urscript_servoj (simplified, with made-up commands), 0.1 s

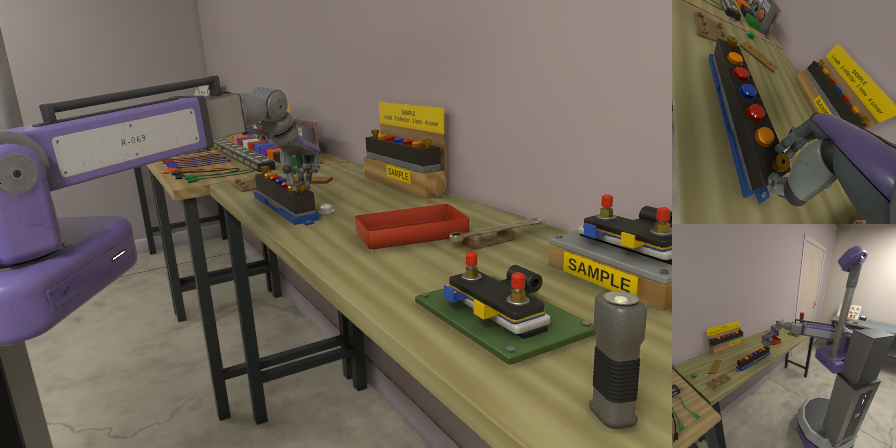R joints -59 93 70 7 -57 -13, 360 579 89, 0 -2 -100, 34 94 -1, 29, tips 15 26 122, 24 70 123, 6 69 123, -9 31 77, -17 30 67. Torso joints 668. Base. Camera 671 -712 387, -17 94 -29, 99 15 -8
servoj([-1.0249, 1.6179, 0.070, 0.1294, -0.9959, -0.2330])
rq_move(177)
set_thumb([0.015, 0.026, 0.122])
set_index([0.024, 0.070, 0.123])
set_middle([0.006, 0.069, 0.123])
set_ring([-0.009, 0.031, 0.077])
set_little([-0.017, 0.030, 0.067])
set_torso([0.668])
set_base([0.000, 0.000, 0.0000])

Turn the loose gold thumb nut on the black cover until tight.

servoj([-0.9461, 1.6145, 0.098, 0.4542, -1.1417, -0.8130])
rq_move(189)
set_thumb([0.015, 0.029, 0.122])
set_index([0.024, 0.065, 0.123])
set_middle([0.006, 0.066, 0.123])
set_ring([-0.009, 0.031, 0.078])
set_little([-0.018, 0.032, 0.071])
set_base([0.000, 0.000, -0.0001])
